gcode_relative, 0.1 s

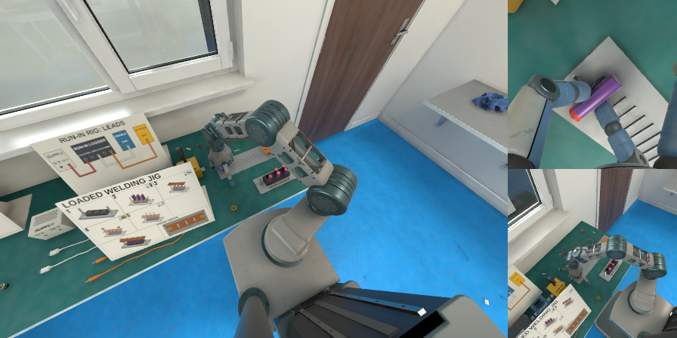R 516 94 26, 0 0 -100, 8 -100 0, 14, tips 0 -16 158, 113 0 147, 0 17 158, -113 0 147. Base. Head -23 57. Camera 5 136 766, 50 -21 -84, -39 -92 0

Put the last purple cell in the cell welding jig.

G91 G1 X1.6 Y-4.0 Z6.7 A0.0 B0.0 C3.5 S0.0
